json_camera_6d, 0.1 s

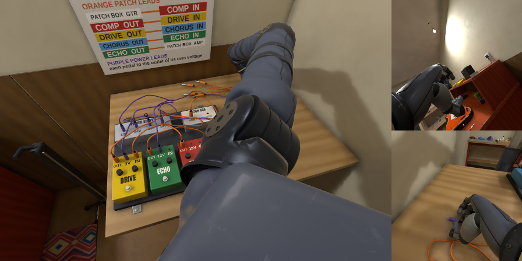R 307 -170 801, 53 44 72, 19 77 -61, 10, tips 18 29 106, 17 65 108, 6 43 75, -10 40 66, -21 39 60. L -546 305 155, -79 3 61, 46 69 56, 33, tips 15 -13 110, 15 -80 110, 7 -43 74, -10 -40 66, -21 -39 60. Base. Head -66 52. Camera 539, 0 -61 -79
{"right": {"position": [0.307, -0.170, 0.801], "rotation": [0.826, -0.458, -0.329, 0.187, 0.773, -0.607], "gripper": 0.010, "thumb": [0.018, 0.029, 0.106], "index": [0.017, 0.065, 0.108], "middle": [0.006, 0.043, 0.075], "ring": [-0.010, 0.040, 0.066], "little": [-0.021, 0.039, 0.060]}, "left": {"position": [-0.546, 0.305, 0.155], "rotation": [0.407, -0.721, 0.562, 0.459, 0.693, 0.557], "gripper": 0.033, "thumb": [0.015, -0.013, 0.110], "index": [0.015, -0.080, 0.110], "middle": [0.007, -0.043, 0.074], "ring": [-0.010, -0.040, 0.066], "little": [-0.021, -0.039, 0.060]}, "base": [0.000, 0.000, 0.000], "head": [-1.154, 0.909]}

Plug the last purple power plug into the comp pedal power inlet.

{"right": {"position": [0.311, -0.163, 0.811], "rotation": [0.825, -0.459, -0.329, 0.190, 0.774, -0.604], "gripper": 0.010, "thumb": [0.018, 0.029, 0.106], "index": [0.018, 0.065, 0.109], "middle": [0.006, 0.043, 0.075], "ring": [-0.010, 0.040, 0.067], "little": [-0.021, 0.039, 0.060]}, "left": {"position": [-0.547, 0.306, 0.155], "rotation": [0.406, -0.721, 0.561, 0.459, 0.692, 0.557], "gripper": 0.034, "thumb": [0.015, -0.013, 0.110], "index": [0.015, -0.081, 0.110], "middle": [0.007, -0.043, 0.074], "ring": [-0.010, -0.040, 0.066], "little": [-0.021, -0.039, 0.060]}, "base": [0.000, 0.000, 0.000], "head": [-1.153, 0.909]}
